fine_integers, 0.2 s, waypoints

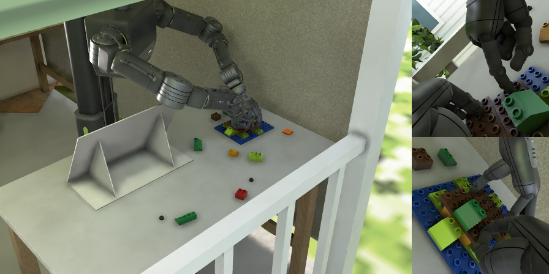R 494 -13 44, -4 -9 -100, 33 94 -10, 0, tips 28 65 79, 23 91 102, 5 34 54, -8 32 50, -18 31 46. L 513 94 39, 11 -7 -99, -83 54 -13, 76, tips 12 7 104, 18 -76 108, 3 -86 106, -10 -84 103, -24 -84 88. Base. Camera 806 -1604 1077, -22 81 -55, 96 26 0
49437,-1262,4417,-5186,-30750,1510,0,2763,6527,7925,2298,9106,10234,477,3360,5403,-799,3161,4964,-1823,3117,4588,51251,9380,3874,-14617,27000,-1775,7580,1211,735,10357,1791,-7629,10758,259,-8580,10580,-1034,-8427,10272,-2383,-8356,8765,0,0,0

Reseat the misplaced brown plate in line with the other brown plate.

49194,-1688,3153,-5121,-30683,2346,2,2762,6521,7922,2207,7057,10531,480,3362,5394,-789,3163,5034,-1811,3120,4578,51556,9216,3588,-14557,26885,-2225,5246,1392,-3470,10382,1676,-6068,10641,379,-7069,10483,-1052,-7924,10300,-2283,-7856,9065,-5,59,-11
